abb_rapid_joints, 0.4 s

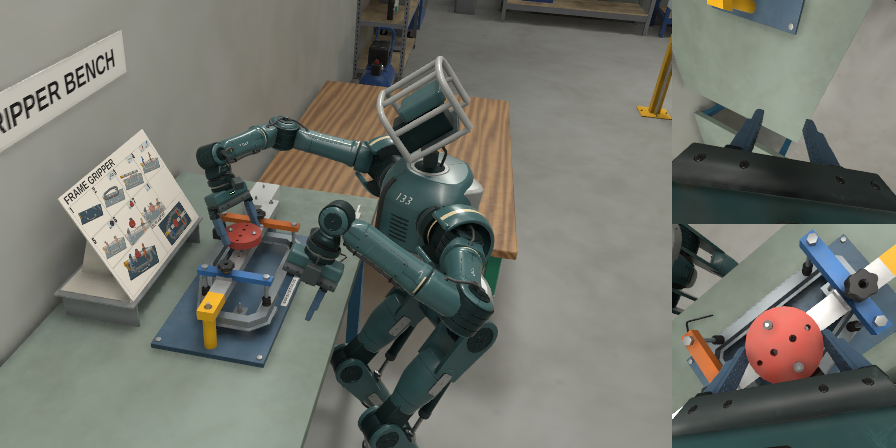R joints 104 28 -94 70 -53 93 -79, 504 -91 180, -26 36 -90, 82 57 -1, 100. L joints 109 65 -78 103 -92 100 -80, 483 344 259, 40 4 -92, -82 46 -34, 55. Torso joints 335. Base. Camera 779 1351 1086, -30 -80 -51, -95 32 5
T_ROB_R: MoveAbsJ [104.0,27.5,-93.8,70.3,-53.2,92.6,-79.3], vmax, fine, tool0;
T_ROB_R: g_MoveTo 99.6;
T_ROB_L: MoveAbsJ [109.1,64.9,-78.0,103.0,-92.2,99.6,-80.1], vmax, fine, tool0;
T_ROB_L: g_MoveTo 55.5;
Set_torso [334.7];
Set_base [0.0,0.0,0.0];

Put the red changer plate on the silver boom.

T_ROB_R: MoveAbsJ [104.0,28.0,-93.8,71.2,-53.6,92.0,-79.1], vmax, fine, tool0;
T_ROB_R: g_MoveTo 89.6;
T_ROB_L: MoveAbsJ [109.1,65.0,-78.0,103.1,-92.2,99.6,-80.1], vmax, fine, tool0;
Set_base [0.1,0.1,0.0];
